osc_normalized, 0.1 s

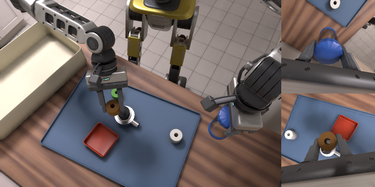R 534 -28 976, 53 21 -82, 37 -93 0, 42. L 522 291 1052, 0 0 -100, -98 -17 0, 59. Base. Camera 749 144 1590, -41 -15 -90, -26 96 -4

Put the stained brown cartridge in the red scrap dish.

[0.078, -0.043, -0.056, 0.001, 0.003, 0.028, 0.32, 0.000, 0.000, 0.000, 0.000, 0.000, 0.000, 0.10, 0.000, 0.000, 0.000]
